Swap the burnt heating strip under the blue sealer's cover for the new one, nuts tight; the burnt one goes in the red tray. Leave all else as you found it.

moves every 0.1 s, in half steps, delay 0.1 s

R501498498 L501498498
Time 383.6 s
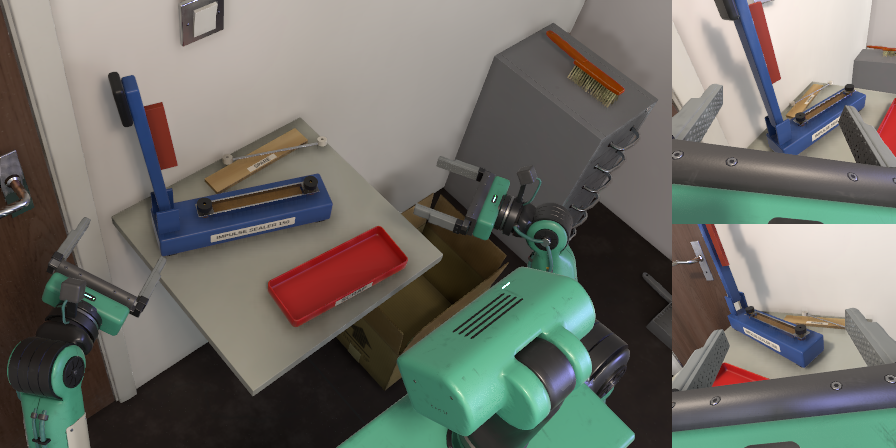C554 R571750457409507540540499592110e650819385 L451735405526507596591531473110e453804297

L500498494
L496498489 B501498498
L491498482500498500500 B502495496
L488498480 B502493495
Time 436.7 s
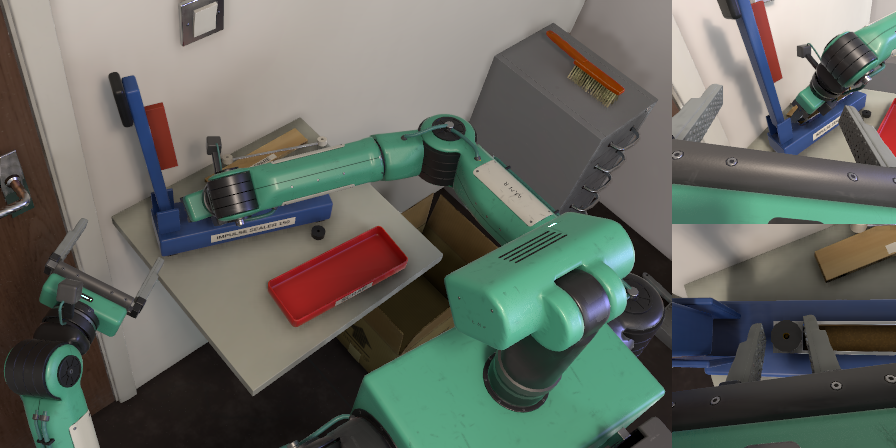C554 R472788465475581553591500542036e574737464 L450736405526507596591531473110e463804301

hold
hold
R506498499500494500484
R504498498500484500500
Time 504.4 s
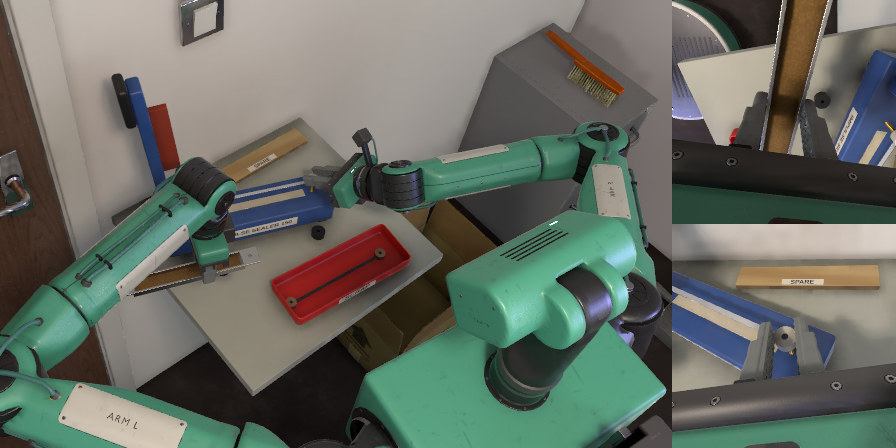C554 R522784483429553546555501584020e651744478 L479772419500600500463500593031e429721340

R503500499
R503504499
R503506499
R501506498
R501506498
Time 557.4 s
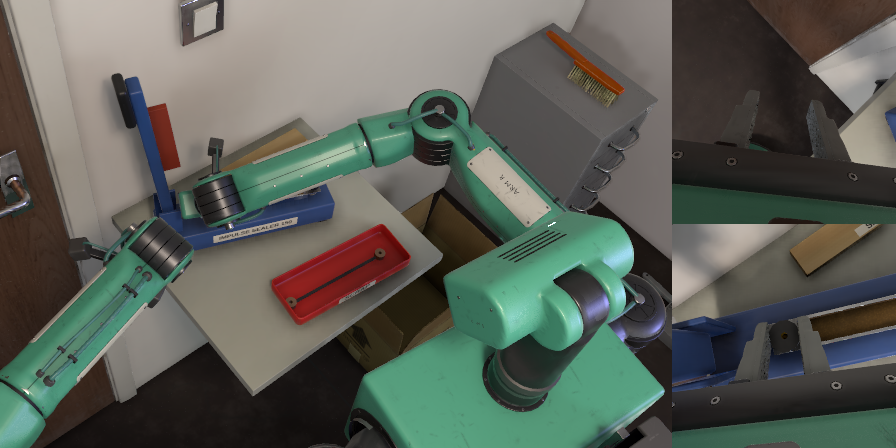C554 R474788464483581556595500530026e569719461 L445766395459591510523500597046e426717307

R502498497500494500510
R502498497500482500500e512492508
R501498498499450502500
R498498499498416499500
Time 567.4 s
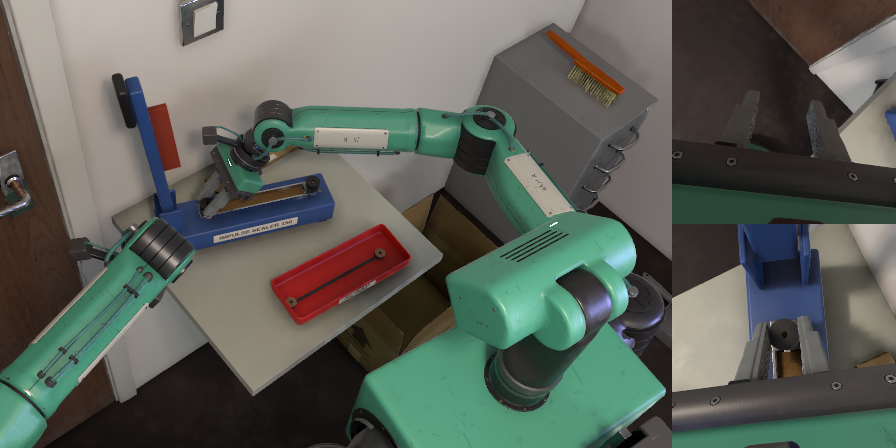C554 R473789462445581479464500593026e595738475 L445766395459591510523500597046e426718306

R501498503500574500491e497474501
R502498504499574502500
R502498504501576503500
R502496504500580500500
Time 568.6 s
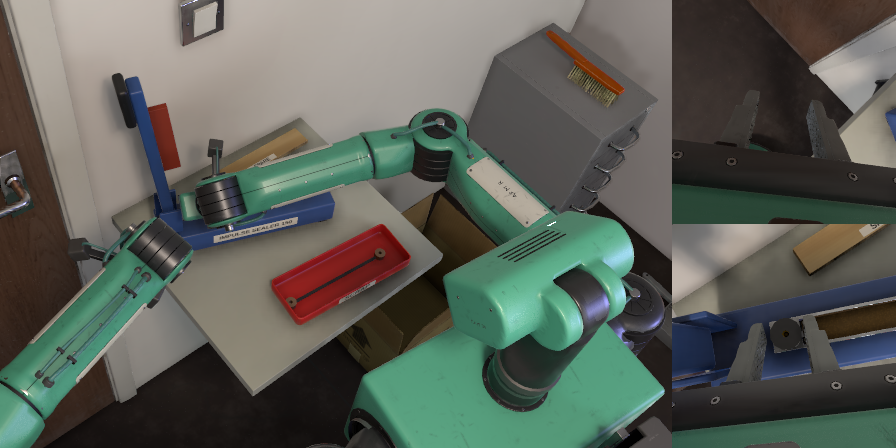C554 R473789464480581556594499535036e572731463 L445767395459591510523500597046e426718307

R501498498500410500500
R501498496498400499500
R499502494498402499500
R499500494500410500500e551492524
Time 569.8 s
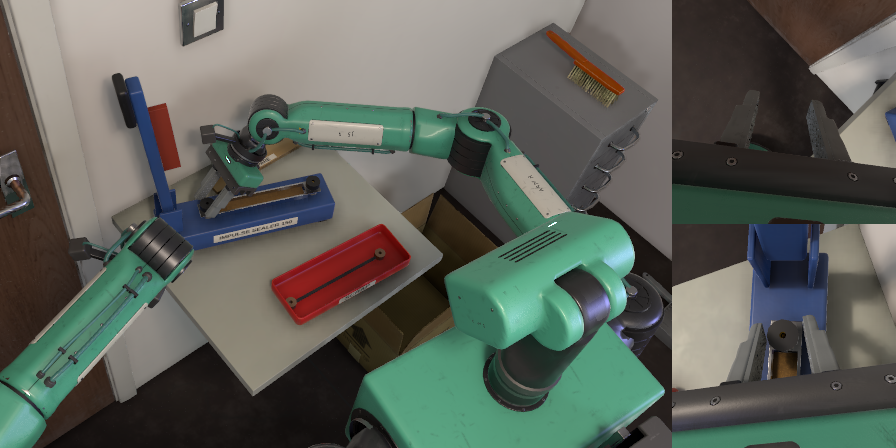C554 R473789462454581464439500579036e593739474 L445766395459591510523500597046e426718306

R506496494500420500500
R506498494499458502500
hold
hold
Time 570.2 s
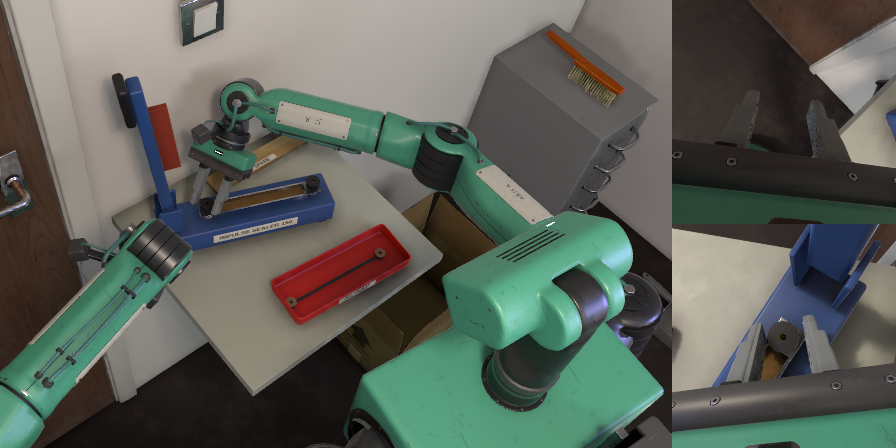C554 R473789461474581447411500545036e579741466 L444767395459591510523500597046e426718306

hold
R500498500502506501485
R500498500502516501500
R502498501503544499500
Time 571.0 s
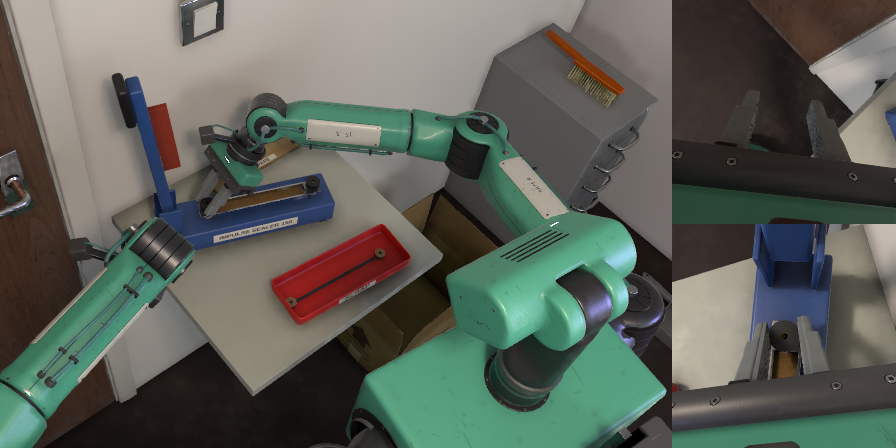C554 R473788462450581471450499586026e592740473 L445766395459591510523500597046e426718307

R502498504500576500500
R504500505500574500500e499470502
R504498505500572500500
R505498503502576501500
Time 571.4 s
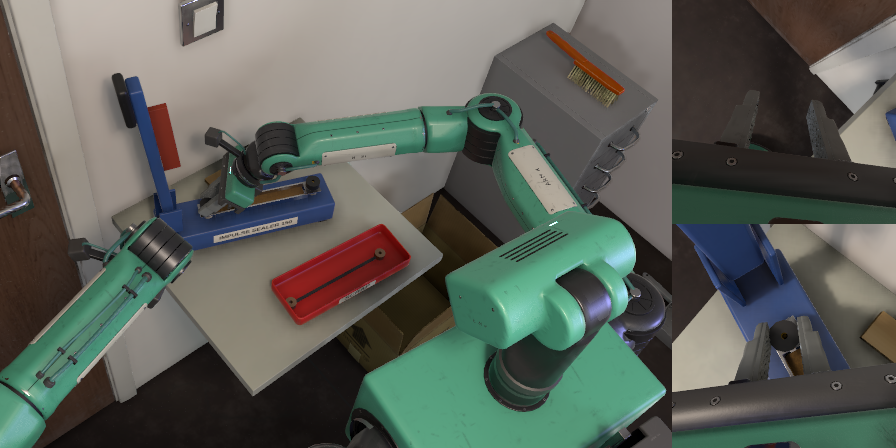C554 R472788463442581504505500600026e597732476 L444766395459591510523500597046e426718306

R505498503502582501500
R505498503500584500500
R505498503500586500500
R506498502502586501500
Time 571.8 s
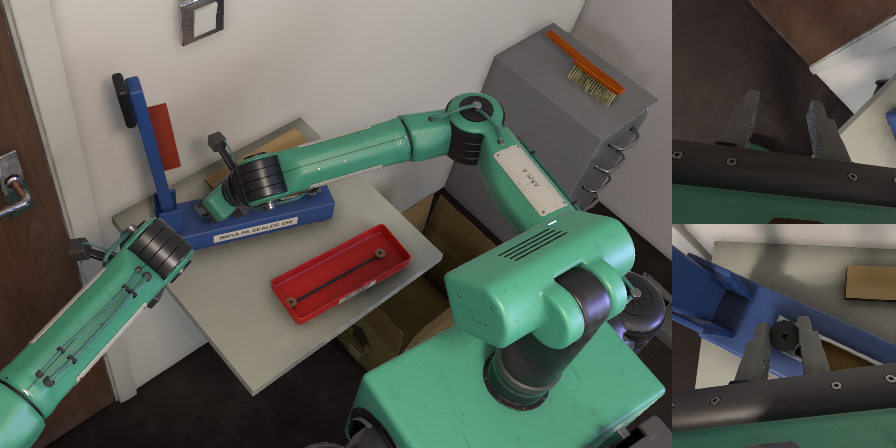C554 R473788464455581537563499578026e588729472 L445767395459591510523500597046e426718307

R506498502501586503500
R506496499501570503510
hold
R501498498500486500500
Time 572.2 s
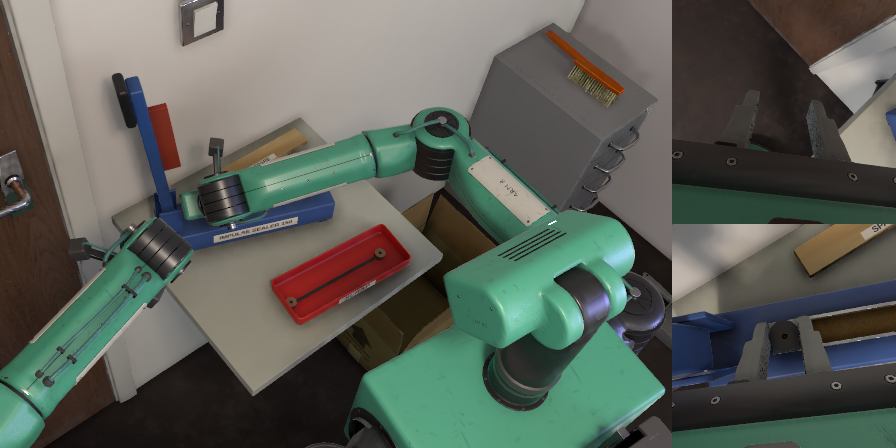C554 R474788464481581556594500533035e573731463 L445767395459591510523500597046e426718307

R502498501500440500500
R499498497500410500500e576488548
R501498496500400500500 Le500500500
R499498494498400499500
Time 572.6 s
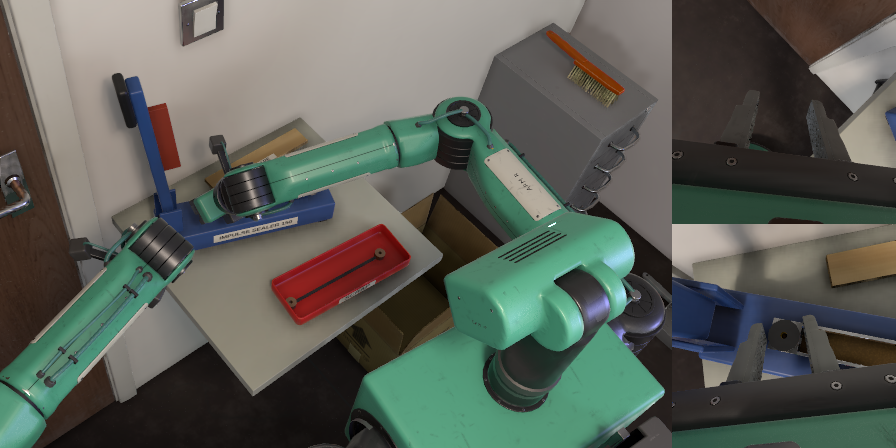C554 R473789464457581541568499573036e582729469 L445767395459591510523500597046e426718307

R499496494498410499500e556496525
R501500496500418500500
R501496496499422502500
R502498494497426501500
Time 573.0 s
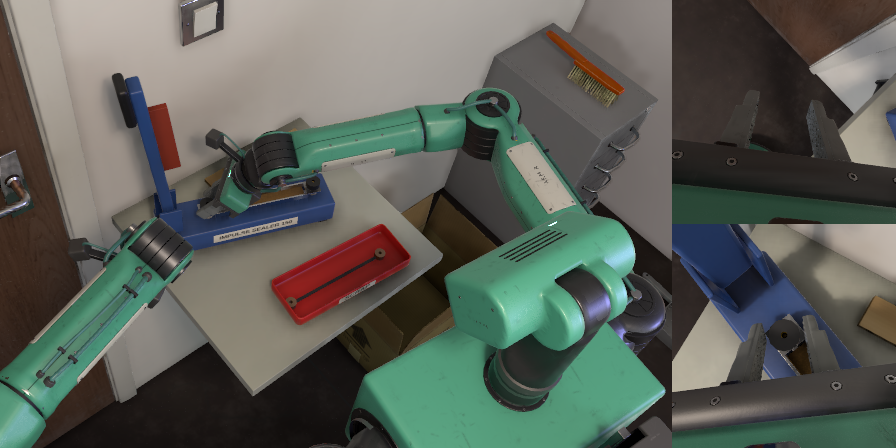C554 R473789463442581505508499600036e595729475 L445767395459591510523500597046e426717306

R503498495500428500500
R503498495500424500500
R503498495500420500500e461554479
R504498493500414500500
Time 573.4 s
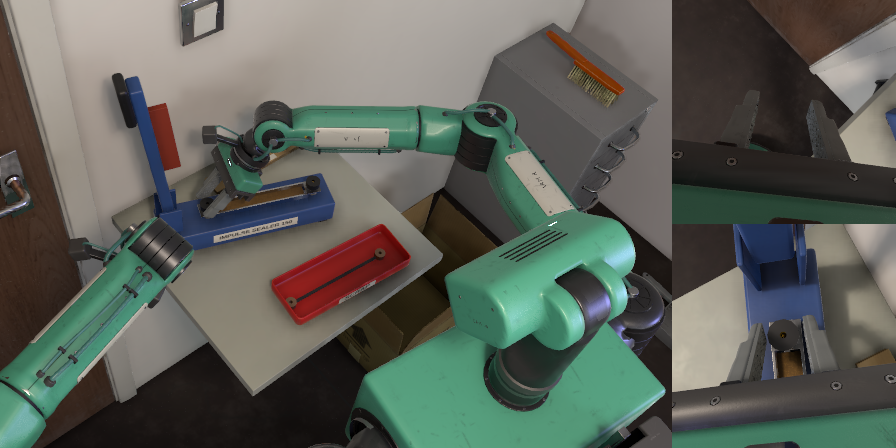C554 R473788463449581473453500588036e595736475 L445766395459591510523500597046e426717306

R506500494500406500500
R506496494502420501500
R506496494502460501500
R506496499500490500500
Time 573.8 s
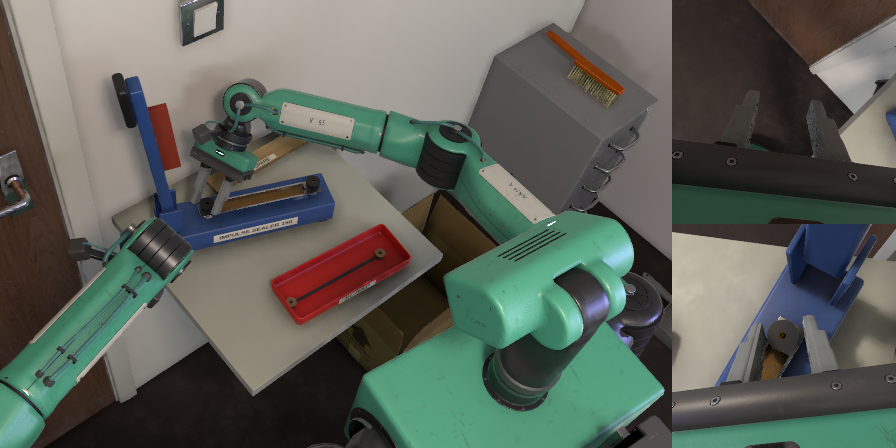C554 R473789461473581448411500546036e580741467 L444767395459591510523500597046e426717306

hold
hold
R501500498502506501485
R501500498502516501500
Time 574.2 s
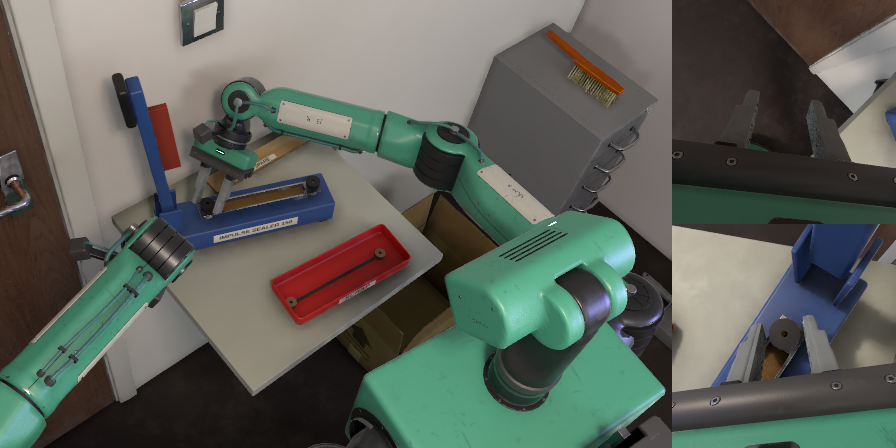C554 R474788462473581448411500545036e579741466 L445766395459591510523500597046e426717307

R502500501502544501500
R499500504502574501500
R499500504500584500500
R501500506500584500500
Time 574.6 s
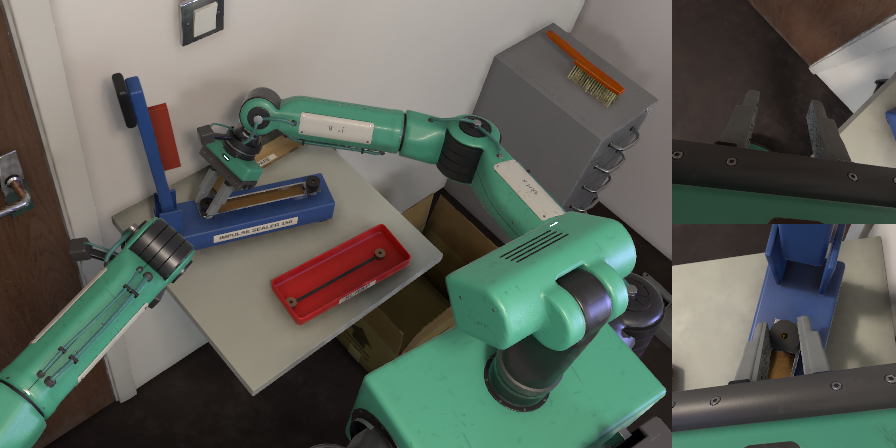C554 R473789462455581463436499577026e589741472 L445766395459591510523500597046e426717307

R502500504500580500490
R502500504502576501500
R504500505502574501500e499472502
R504500505500574500500
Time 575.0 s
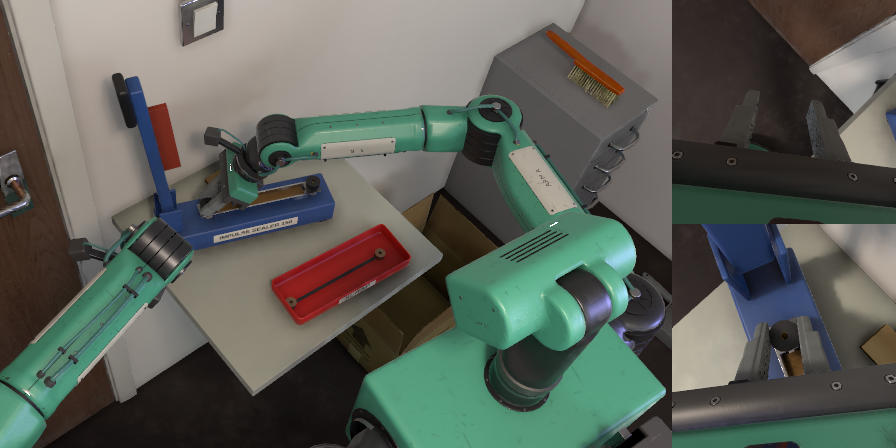C554 R473788463441581496492499600026e597733476 L445767395459591510523500597046e426717306

R505500503500576500500
R505500503500580500500
R505500503502584501500
R506500502502586501500
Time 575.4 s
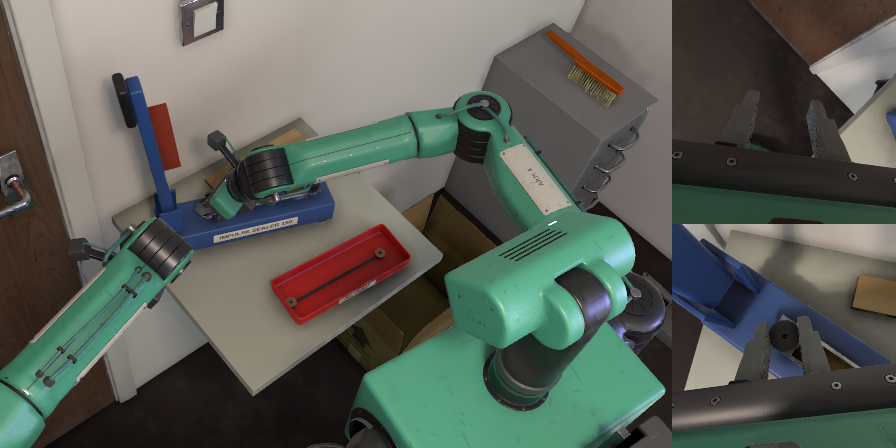C554 R473788464449581529549500587026e591730474 L444767395459591510523500597046e426717306

R506498502502586501500
R506498502499586502500
R507498500501570503510e431506456
Le501502506
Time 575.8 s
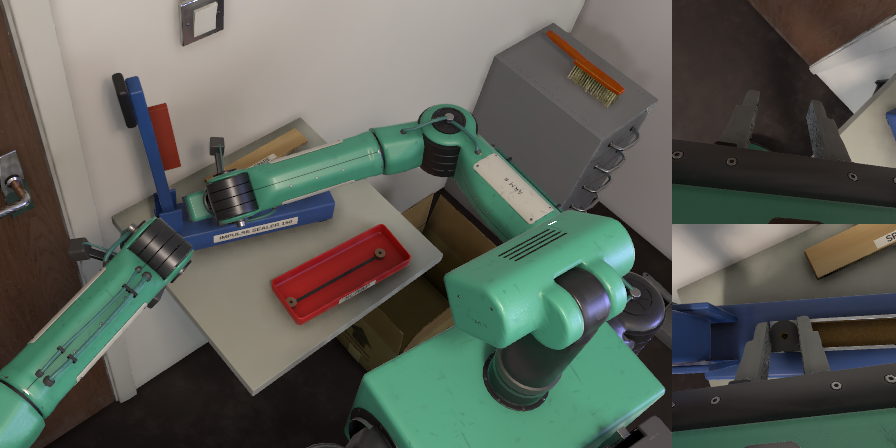C554 R474789465477581554592499540026e576731466 L445767395459591510523500597046e426717307

R501498498500486500500
R500496500500440500500
R499500497500410500500
R499498497498400499500
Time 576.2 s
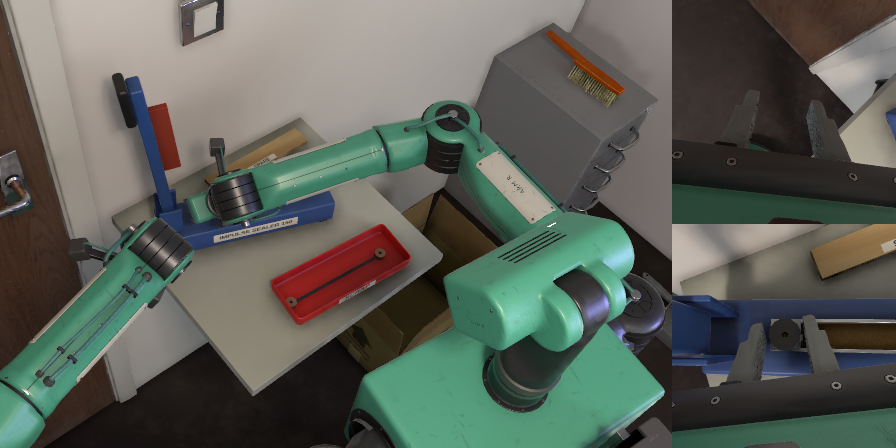C554 R473789464466581548581499559036e577729466 L445767395459591510523500597046e426717307

R499498494498402499500
R499496494500410500500e556492525
R501496496500418500500
R501496496500422500500
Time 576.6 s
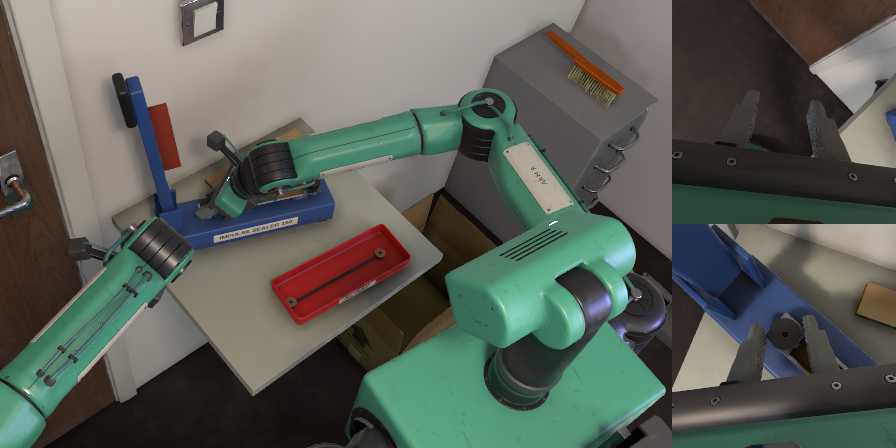C554 R473789463443581514523499597036e593729475 L445766395459591510523500597046e426717306

R501498496499426502500
R502498497499428502500
R503498495500424500500
R504498493501420498500e458554480
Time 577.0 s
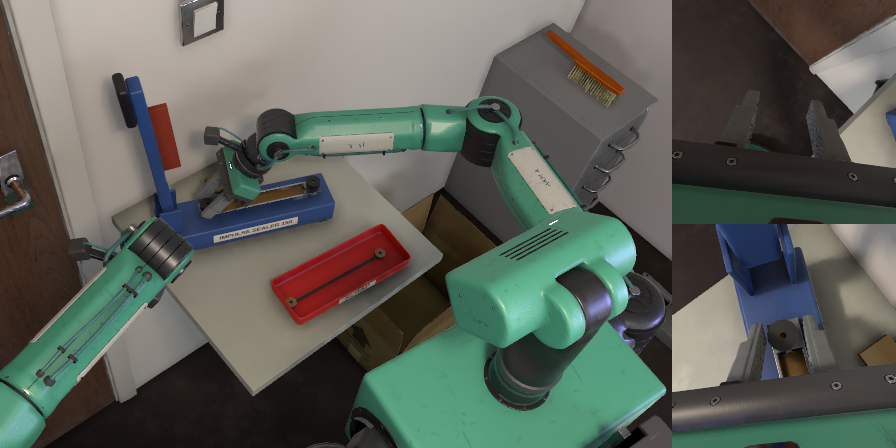C554 R473789463445581481467499594036e597734476 L445767395459591510523500597046e426717306

R506498494500414500500
R506498494500406500500
R506496494500420500500
R504498493500458500500
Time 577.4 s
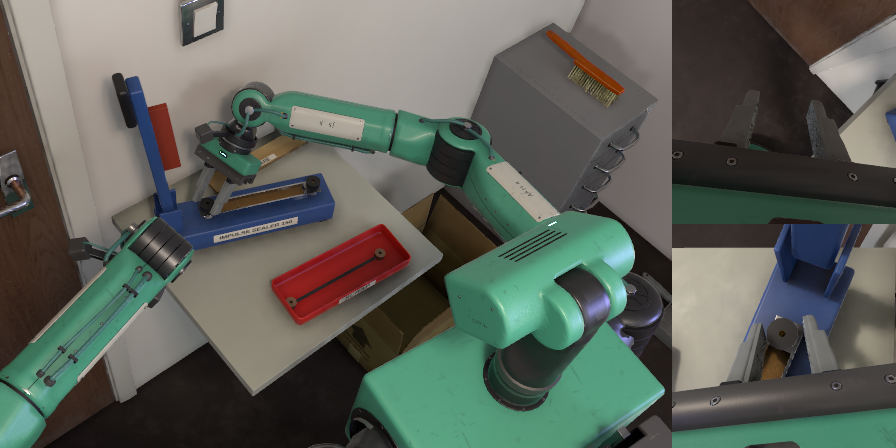C554 R473789462468581451416500554036e585742470 L445766395459591510523500597046e426717306

hold
hold
hold
R503498499502506501485
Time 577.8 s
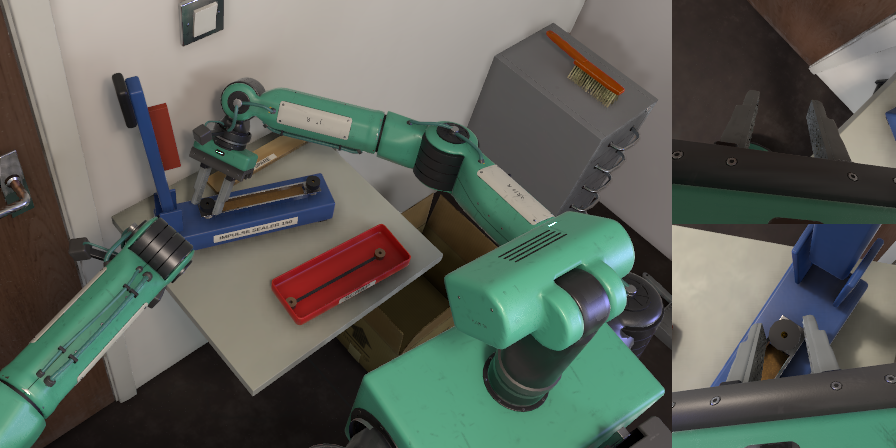C554 R474789462474581448411500545036e579741466 L445766395459591510523500597046e426717307

R502498501502518501500
R503498502500546500500
R501498506500572500500
R501498506501584503500
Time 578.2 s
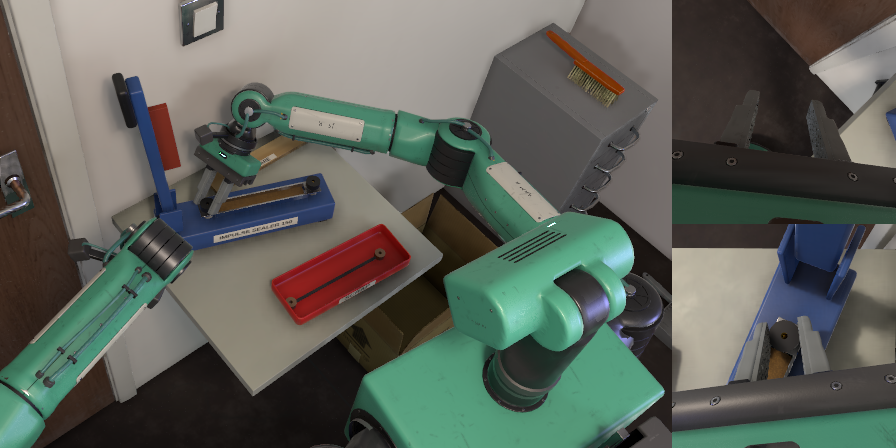C554 R473789462462581456425500566026e585742470 L445767395459591510523500597046e426717306

R503498507501586503500
R503498507500582500490
R504498505500576500500
R504500505500572500500e499468502
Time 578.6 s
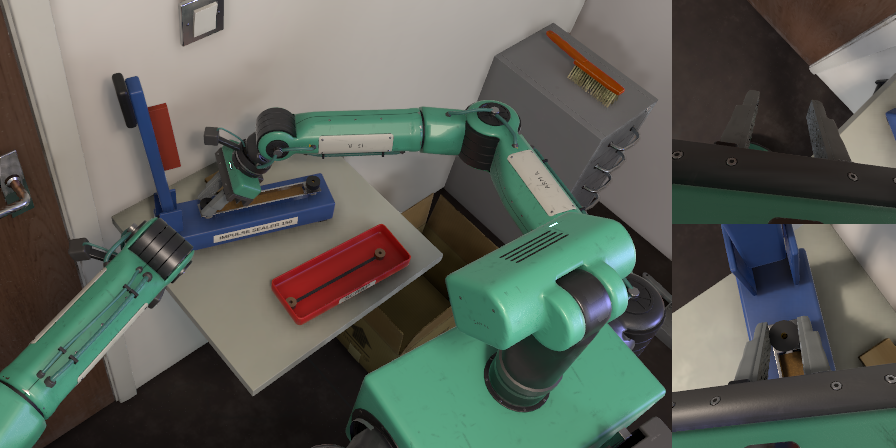C554 R473789463442581488478499598026e597736476 L445766395459591510523500597046e426717306

R506500506500574500500
R507498504500578500500
R507498504500580500500
R507498504500584500500
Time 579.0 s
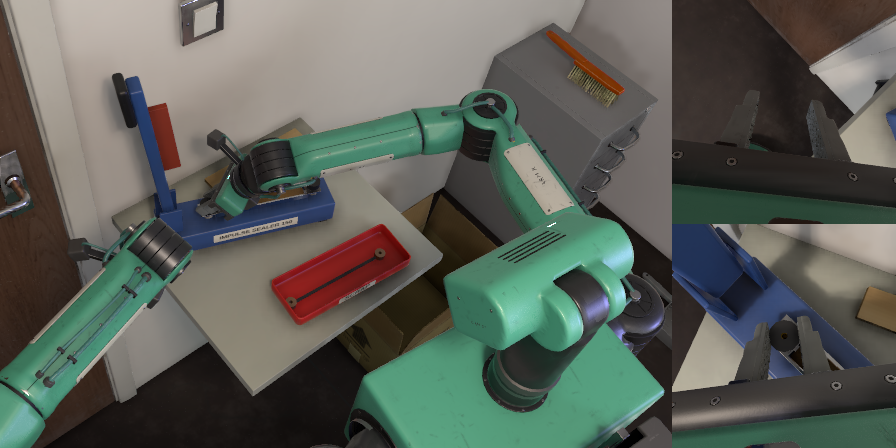C554 R473789464445581521535499594026e594729475 L444767395459591510523500597046e426717306

R508498503500586500500
R508498503499586502500
R508498503501588503500
R507498500502572501510
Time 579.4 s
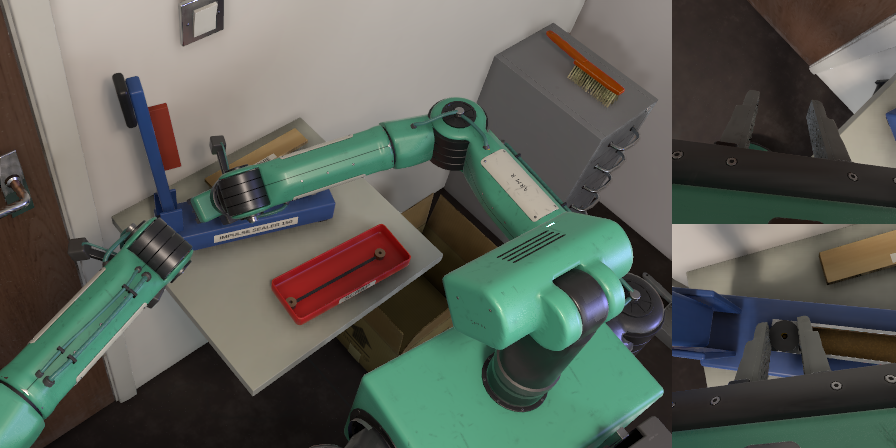C554 R473789464469581550585500553026e580729468 L445767395459591510523500597046e426717307

R506498499502530501500
R504498498500484500500
R500498500500440500500
R498498499500410500500
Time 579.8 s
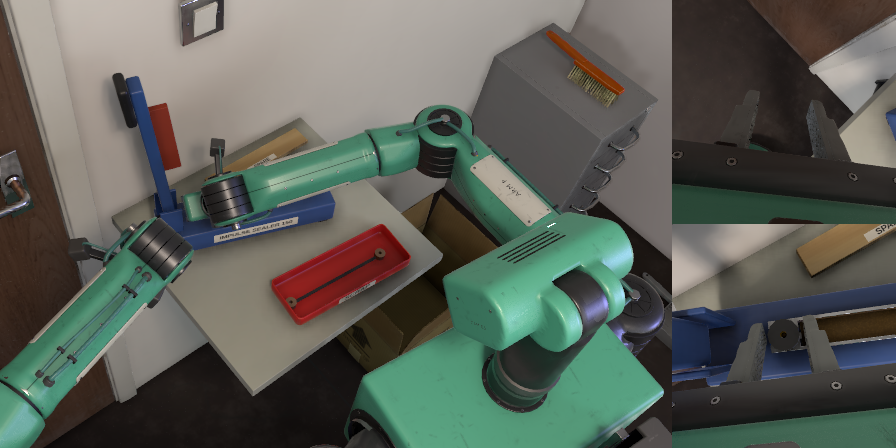C554 R474789464474581553590499544036e574730464 L445766395459591510523500597046e426717307

R499498497498400499500
R499498494498402499500e571496535
R499498494500410500500e554488524 Le499502502
R499496494500418500500
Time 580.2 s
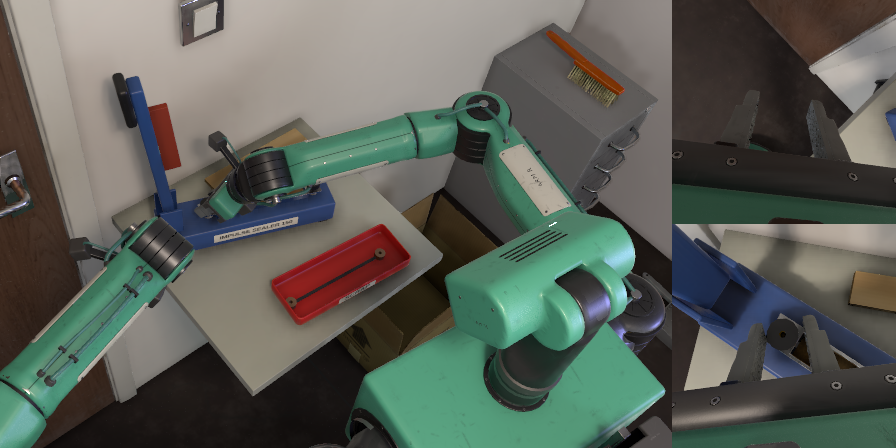C554 R473789464446581522537499593036e591729474 L445766395459591510523500597046e426717307

R501496496499424502500
R502498494499426502500
R503498495500426500500
R503498495500424500500
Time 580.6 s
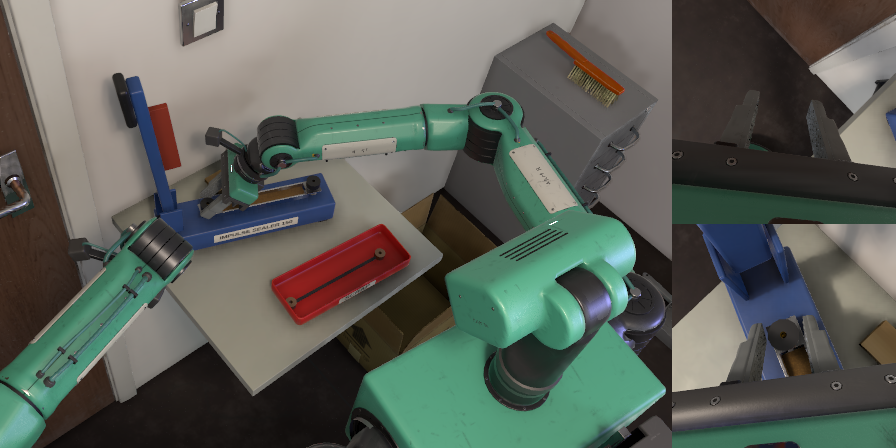C554 R473789463442581489480499598036e597731476 L445767395459591510523500597046e426718306

R504498493500420500500e463556480
R504498493500414500500
R506498494500406500500
R506496494500420500500
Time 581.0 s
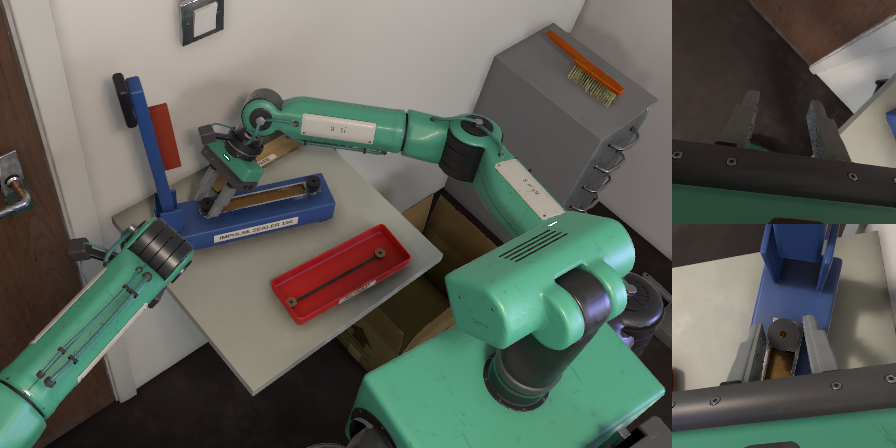C554 R473789462461581457426500568036e590741472 L445767395459591510523500597046e426718306

R506498494500460500500
R504496498502490501500
hold
hold
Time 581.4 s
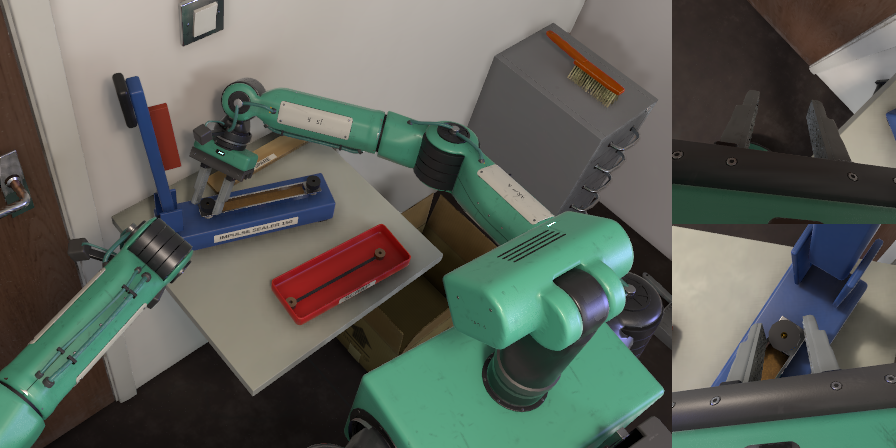C554 R474789462473581448411500545036e579741466 L445766395459591510523500597046e426718307

R503500499500506500485
R502500501500516500500
R501500503502544501500
R499498504502572501500
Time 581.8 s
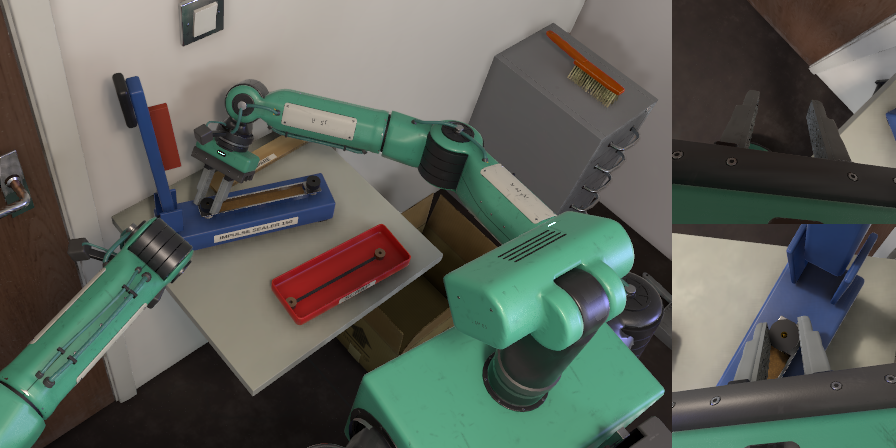C554 R474789462468581451416500554026e581741468 L445767395459591510523500597046e426718307

R501500506500586500500
R501500506500586500500
R501500506502580501490
R504500505502576501500
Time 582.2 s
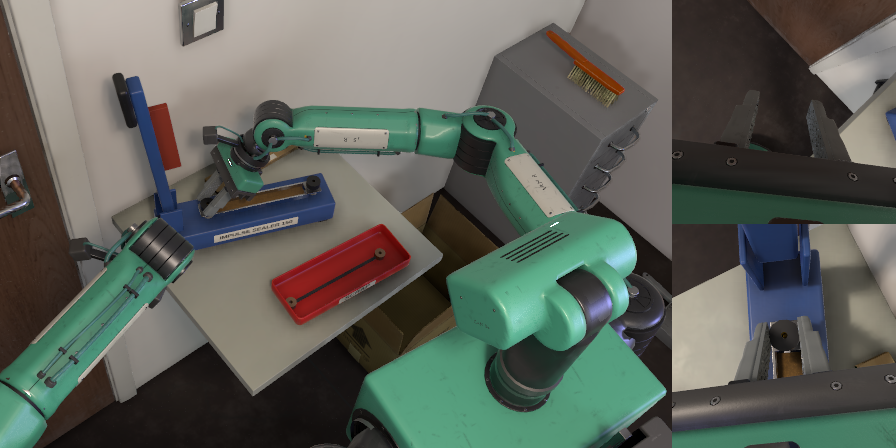C554 R473789462445581479464500593026e595738475 L445766395459591510523500597046e426718306

R504500505500574500500e499468502
R504500505500574500500
R504500505500576500500
R504500505502580501500
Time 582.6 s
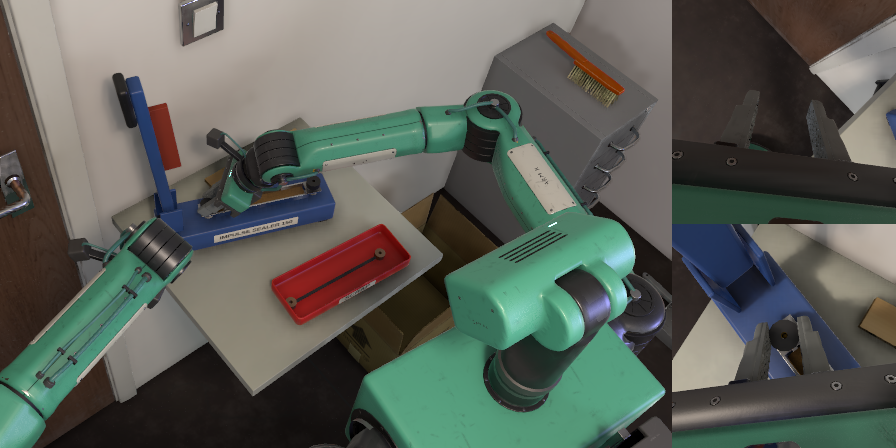C554 R473789463443581512520500598026e596730476 L445767395459591510523500597046e426718306

R507498504502584501500
R507498504500586500500
R506498502499586502500
R506498502501586503500
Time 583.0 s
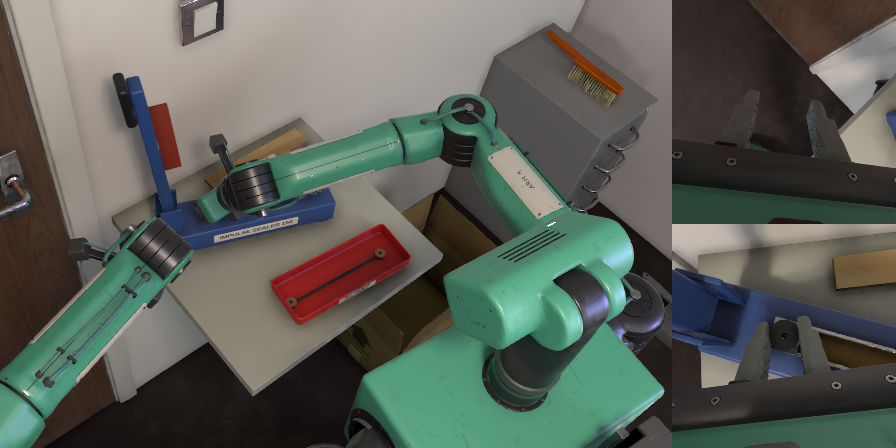C554 R473789464461581544575500566026e584729471 L444767395459591510523500597046e426718307

R507498500502572501510
R506498499502532501500
R501498498499484502500
R500498500500440500500
